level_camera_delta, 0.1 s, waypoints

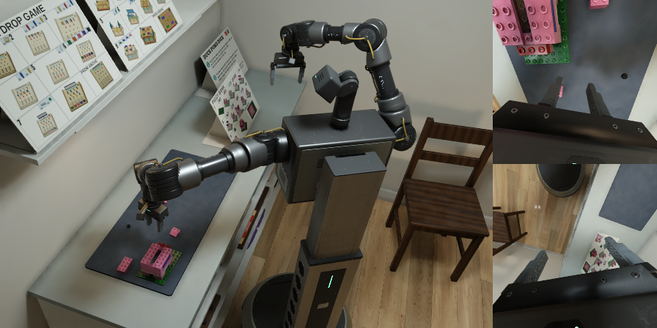R 225 967 1648, 0 100 0, -97 0 -22, 110. L -270 1366 1183, 0 100 0, -83 0 56, 46. Base. Camera 2266, 4 66 75, 100 -6 0

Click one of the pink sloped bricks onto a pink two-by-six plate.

R500501500 L500520600500525500500 B500500500
